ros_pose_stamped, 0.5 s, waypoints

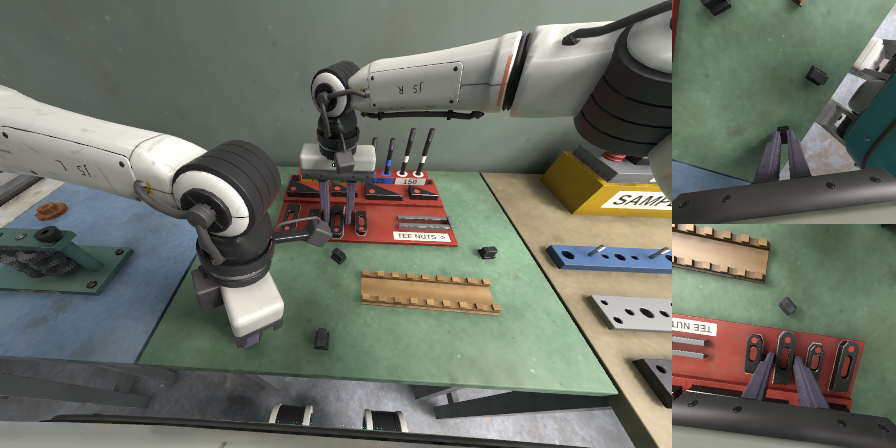R 503 19 25, 0 0 -100, 0 100 0, 37. L 249 144 28, -14 20 -97, -82 -57 0, 12. Base. Head 3 48. Camera 149 4 392, 67 3 -74, 5 -100 0
right_pose: {position: {x: 0.5029, y: 0.0188, z: 0.0246}, orientation: {x: 0.000, y: 1.000, z: 0.000, w: 0.000}}
right_gripper: {position: 0.0365}
left_pose: {position: {x: 0.2487, y: 0.1442, z: 0.0279}, orientation: {x: -0.880, y: 0.459, z: 0.109, w: 0.055}}
left_gripper: {position: 0.0124}
base: {forward: 0.0000, left: 0.0000, turn_left: 0.000}
head: {pan: 0.051, tilt: 0.836}

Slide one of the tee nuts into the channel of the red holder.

right_pose: {position: {x: 0.4877, y: 0.0041, z: 0.0512}, orientation: {x: 0.000, y: 1.000, z: -0.001, w: 0.001}}
left_pose: {position: {x: 0.2486, y: 0.1442, z: 0.0284}, orientation: {x: -0.881, y: 0.457, z: 0.108, w: 0.058}}
left_gripper: {position: 0.0000}
head: {pan: 0.049, tilt: 0.836}
